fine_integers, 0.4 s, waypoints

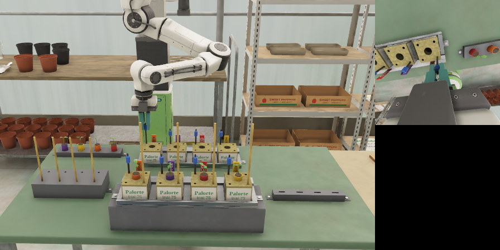R 603 48 145, 0 0 -100, 0 -100 0, 12. Base. Camera 1903 263 738, -91 -3 -41, -4 100 0
60338,4806,14494,-31412,-75,-1,1186,0,0,0

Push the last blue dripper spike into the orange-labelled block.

60338,4806,13494,-31411,-227,72,786,-2,-17,0
